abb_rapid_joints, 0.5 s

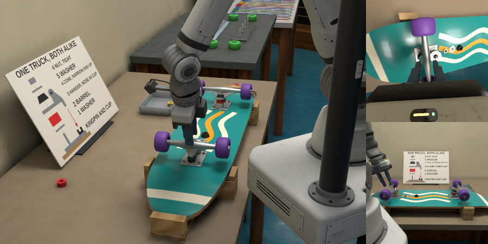R joints -66 18 132 -29 38 40, 269 299 974, 24 -19 -95, 73 -61 31, 28. Torso joints 553. Base. Camera -651 718 1489, 83 -36 -43, -41 -91 -3
MoveAbsJ [-65.6,18.5,132.4,-29.4,37.6,40.2], vmax, fine, tool0;
g_MoveTo 28.1;
Set_torso [553.1];
Set_base [0.0,0.0,0.0];

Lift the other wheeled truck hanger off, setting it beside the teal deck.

MoveAbsJ [-63.9,20.8,134.0,-32.3,32.5,41.7], vmax, fine, tool0;
Set_base [-0.1,0.0,0.0];
